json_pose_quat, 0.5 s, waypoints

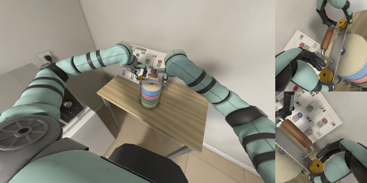R 506 17 233, 1 0 -100, 100 5 1, 34, tips 13 16 105, 20 63 105, 5 63 105. L 493 161 232, 1 0 -100, -87 50 -1, 37, tips 13 -14 105, 20 -64 105, 5 -64 106. Base. Head 20 47. Camera 85 29 592, 61 23 -76, 34 -94 -1
{"right": {"position": [0.506, 0.017, 0.233], "rotation": [0.005, 0.691, 0.723, 0.003], "gripper": 0.034, "thumb": [0.013, 0.016, 0.105], "index": [0.020, 0.063, 0.105], "middle": [0.005, 0.063, 0.105]}, "left": {"position": [0.493, 0.161, 0.232], "rotation": [0.002, -0.502, 0.865, -0.002], "gripper": 0.037, "thumb": [0.013, -0.014, 0.105], "index": [0.020, -0.064, 0.105], "middle": [0.005, -0.064, 0.106]}, "base": [0.000, 0.000, 0.000], "head": [0.349, 0.824]}

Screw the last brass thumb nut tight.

{"right": {"position": [0.506, 0.018, 0.235], "rotation": [0.003, 0.500, 0.866, 0.003], "gripper": 0.031, "thumb": [0.013, 0.018, 0.104], "index": [0.020, 0.061, 0.105], "middle": [0.005, 0.061, 0.106]}, "left": {"position": [0.490, 0.161, 0.235], "rotation": [0.001, -0.694, 0.720, 0.001], "gripper": 0.025, "thumb": [0.013, -0.023, 0.103], "index": [0.020, -0.059, 0.104], "middle": [0.005, -0.059, 0.104]}, "base": [0.000, 0.000, -0.001], "head": [0.332, 0.820]}
